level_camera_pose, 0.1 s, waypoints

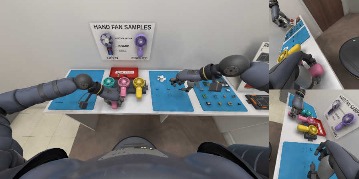R 237 398 287, 0 100 0, -81 0 58, 15, tips 17 26 107, 17 68 108, 7 43 74, -10 40 66, -21 39 60. L -121 500 240, 0 100 0, -100 0 0, 31, tips 15 -24 124, 24 -70 125, 6 -70 125, -10 -40 60, -21 -40 54. Base. Head -2 55. Camera 522, 0 82 57, 100 0 0
R559599322500600500419500558015t500500500i500500500m500500500r500500500l500500500 L470625310500600500400500500031t500500500i500500500m500500500r500500500l500500500 B500500500 E500500

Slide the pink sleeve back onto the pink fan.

R559599322500600500419500558016t500499500i499499500 L470625310500600500400500500016t504461483i498520493m499520492r500499498l501500501 E501500
